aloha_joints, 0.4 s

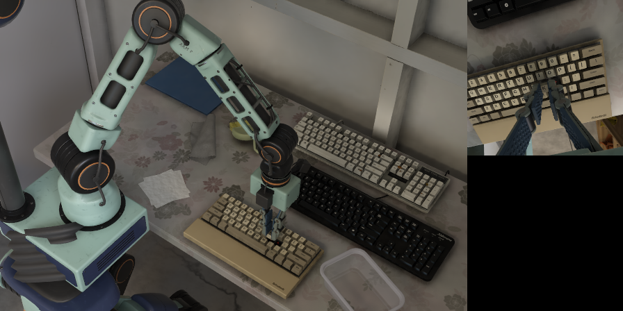R joints 18 29 -43 120 30 43 -81, 271 -333 58, 0 1 -100, 0 -100 -1, 13. Torso joints 252. Base. Camera -599 -873 1332, 56 42 -71, 60 -80 0
[0.320, 0.514, -0.751, 2.086, 0.530, 0.743, -1.411, 0.09, 0.252, 0.000, 0.000, 0.000]

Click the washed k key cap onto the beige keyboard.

[0.333, 0.532, -0.734, 2.087, 0.548, 0.727, -1.423, 0.00, 0.252, 0.000, 0.000, 0.000]
